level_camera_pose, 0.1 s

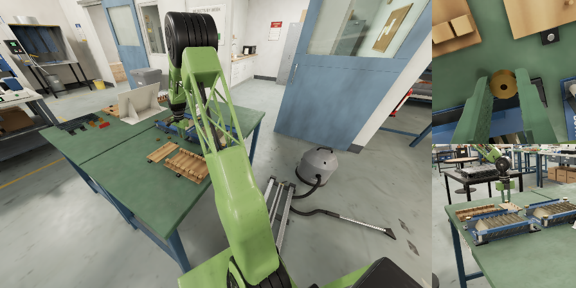R -228 549 811, 0 100 -1, -82 1 57, 26. Base. Camera 628, 0 60 80, 100 0 0
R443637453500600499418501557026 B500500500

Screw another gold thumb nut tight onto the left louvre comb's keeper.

R447637460500600500404500528000
